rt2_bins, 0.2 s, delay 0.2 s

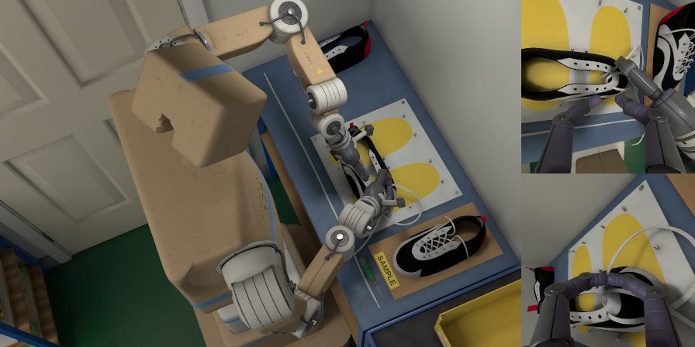R 445 -4 59, 66 44 -61, -18 -70 -69, 0, tips 0 -8 130, 0 5 131. L 378 39 110, 26 -30 -92, 6 -94 33, 19, tips 0 18 146, 0 -18 147. Base. Camera 51 -580 1660, 5 43 -90, 92 -37 -12

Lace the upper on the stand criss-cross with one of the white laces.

0 128 128 128 128 128 128 255 128 128 128 128 128 128 128 128 128 128 128 128 215 128 128 128 128 128 128 128 128 128
